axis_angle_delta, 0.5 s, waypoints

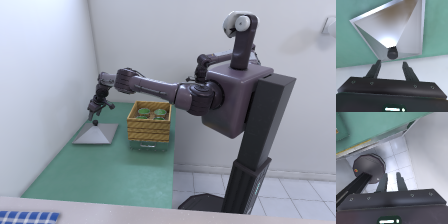R 413 -224 170, 1 0 -100, 49 -87 0, 24. L 720 399 133, 39 20 -90, -44 90 0, 60. Base. Camera -313 749 715, 64 -61 -47, -67 -74 3

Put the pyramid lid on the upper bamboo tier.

right rotation: 0.99 -0.12 -0.05 0.1
left position: 0.0 0.0 -3.6
base: 0.0 0.0 0.0
